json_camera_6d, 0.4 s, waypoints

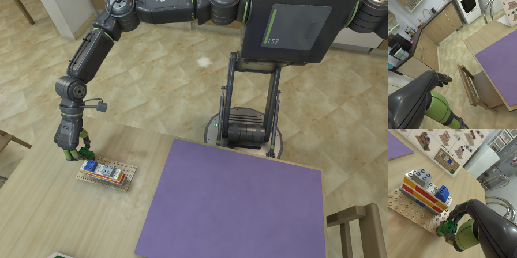R -376 75 749, -1 54 84, -27 81 -52, 24, tips 15 29 124, 24 67 125, 6 68 125, -10 43 56, -22 42 51. L 550 25 491, 0 53 85, 11 -84 53, 96, tips 15 12 123, 21 -106 124, 4 -106 125, -13 -107 122, -28 -104 102. Base. Camera 738, -1 -53 -85
{"right": {"position": [-0.376, 0.075, 0.749], "rotation": [0.962, 0.236, -0.140, -0.274, 0.808, -0.521], "gripper": 0.024, "thumb": [0.015, 0.029, 0.124], "index": [0.024, 0.067, 0.125], "middle": [0.006, 0.068, 0.125], "ring": [-0.010, 0.043, 0.056], "little": [-0.022, 0.042, 0.051]}, "left": {"position": [0.550, 0.025, 0.491], "rotation": [-0.994, -0.092, 0.063, 0.112, -0.842, 0.528], "gripper": 0.096, "thumb": [0.015, 0.012, 0.123], "index": [0.021, -0.106, 0.124], "middle": [0.004, -0.106, 0.125], "ring": [-0.013, -0.107, 0.122], "little": [-0.028, -0.104, 0.102]}, "base": [0.000, 0.000, 0.000]}

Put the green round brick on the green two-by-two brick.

{"right": {"position": [-0.375, 0.076, 0.750], "rotation": [0.962, 0.235, -0.141, -0.274, 0.808, -0.522], "gripper": 0.008, "thumb": [0.019, 0.056, 0.114], "index": [0.021, 0.053, 0.121], "middle": [0.006, 0.054, 0.119], "ring": [-0.010, 0.044, 0.056], "little": [-0.021, 0.042, 0.051]}, "left": {"position": [0.549, 0.025, 0.491], "rotation": [-0.994, -0.092, 0.063, 0.112, -0.842, 0.528], "gripper": 0.096, "thumb": [0.015, 0.012, 0.123], "index": [0.021, -0.106, 0.124], "middle": [0.004, -0.106, 0.125], "ring": [-0.013, -0.107, 0.122], "little": [-0.028, -0.104, 0.102]}, "base": [0.000, 0.000, 0.000]}
